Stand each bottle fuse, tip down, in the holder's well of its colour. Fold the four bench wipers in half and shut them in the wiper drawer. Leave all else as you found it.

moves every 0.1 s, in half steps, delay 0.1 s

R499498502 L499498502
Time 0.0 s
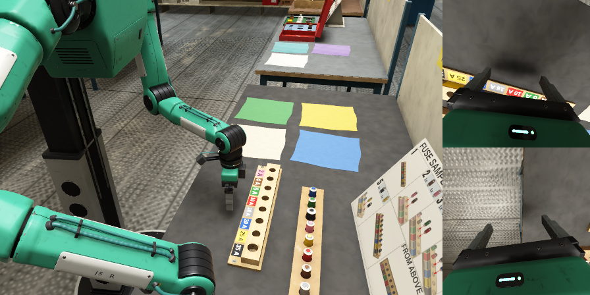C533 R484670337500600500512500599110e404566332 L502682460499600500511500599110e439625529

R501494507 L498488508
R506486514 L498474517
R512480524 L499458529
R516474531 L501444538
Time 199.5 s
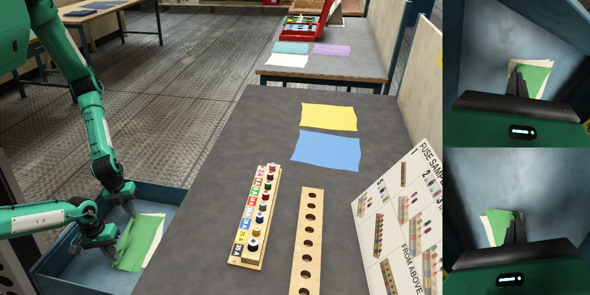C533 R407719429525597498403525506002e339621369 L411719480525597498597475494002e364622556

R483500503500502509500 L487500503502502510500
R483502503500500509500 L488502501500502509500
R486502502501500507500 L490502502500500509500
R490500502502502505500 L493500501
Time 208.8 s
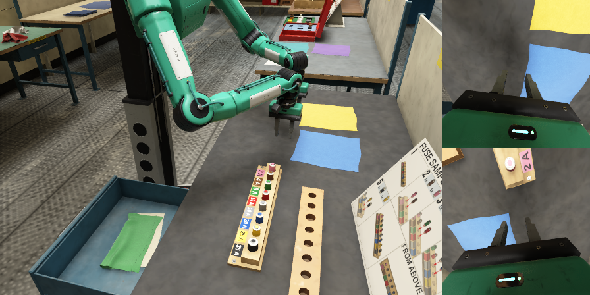C533 R556662520500600500408500538039e479609469 L572662569500600500592500462040e538609655

B519511498
B509505499
hold
hold
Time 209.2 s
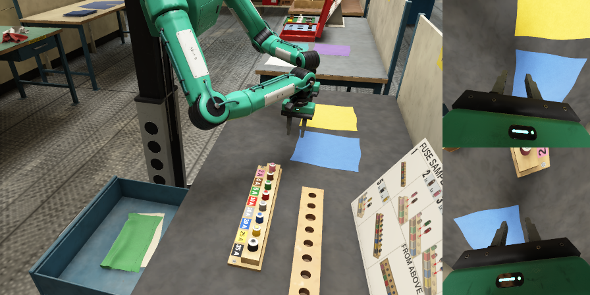C533 R564662521500600499408500538039e485609470 L580662570500600500592500461040e544609656

hold
hold
hold
hold
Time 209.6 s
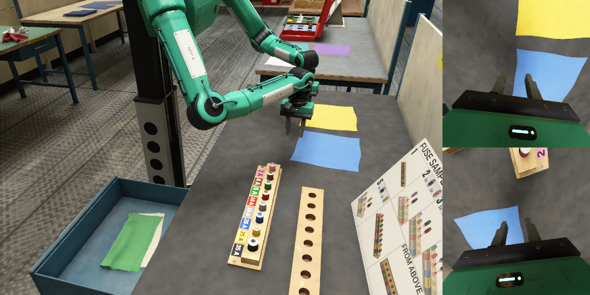C533 R563662521500600500408500538039e485609470 L579662570500600500592500461040e544609656

hold
hold
R496498500
hold
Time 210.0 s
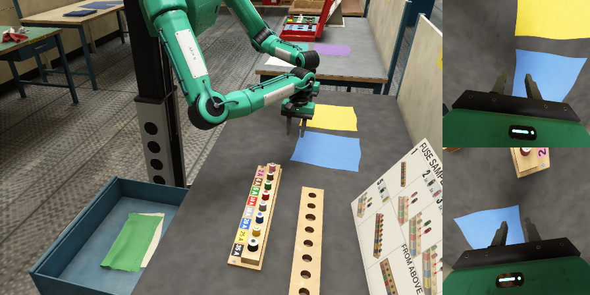C533 R563662521500600500408500538039e485609470 L579662570500600500592500461040e544609656

R507502499 L507502499
R518506496500500500503 L518506496
R529512492 L530512490
R537518490500498500500 L538516488500498500503
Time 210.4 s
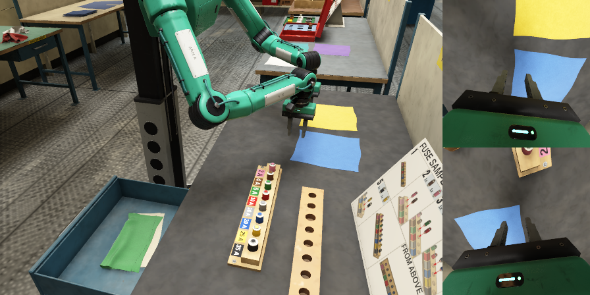C533 R566663520500600500408500538042e487608472 L582663569500600500592500461040e545608654

R543520486 L543518486
R546520485 L548520486
R548520486 L550522485500498500500
R549520487500498500503 L551522484
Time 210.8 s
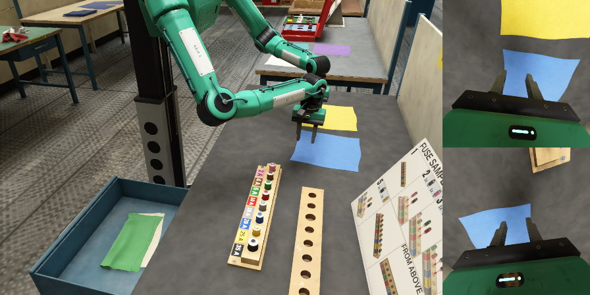C533 R576668517500600500407500537042e494607475 L592668566499600500593500462043e549607647

R548522486 L550522485501498498500
R548522486501498498500 L550520485499498497503
R548522486 L550520485
R547522488 L549522487
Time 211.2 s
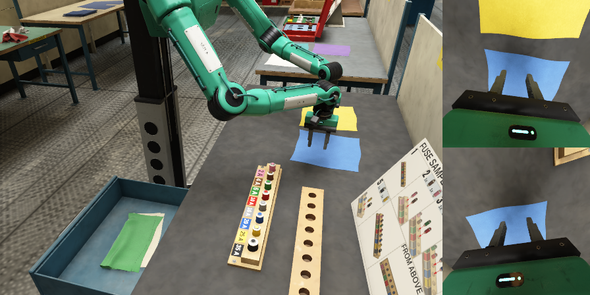C533 R586673514500600500407500536045e502604480 L603673563500600500593500464046e552604638

R538528488498498499500 L539528489501498498500
R527534491 L530534490
R513540496 L516540495
R503540499 L505540498
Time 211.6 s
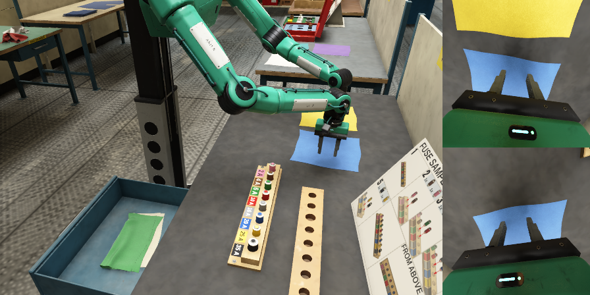C533 R594680512500600500406500535045e508603486 L612680560500600500594500465046e554602630

R497534501 L497536501
R497526501 L497526501
R499514502 L497514501
R499504502 L497504501
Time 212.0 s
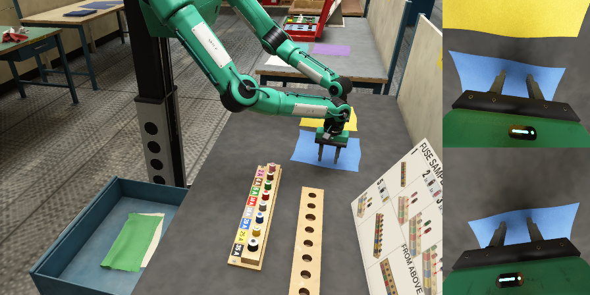C533 R594688512500600500406500535045e509603489 L612688561500600500594500465046e553603627

hold
hold
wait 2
L499498502
R497500501 L499500502
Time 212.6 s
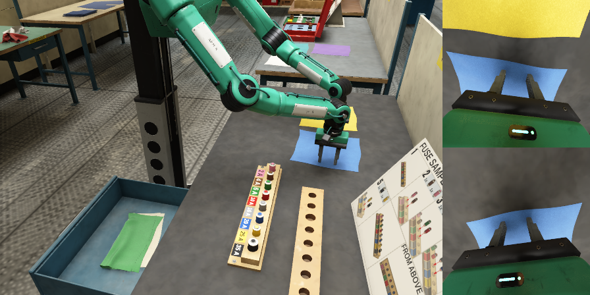C533 R594688512500600500406500535045e509603489 L612688560500600500594500465046e553603627

R497504501 L497504501
R497506501 L498504499
R498504499 L497504501
R498504499 L497504501
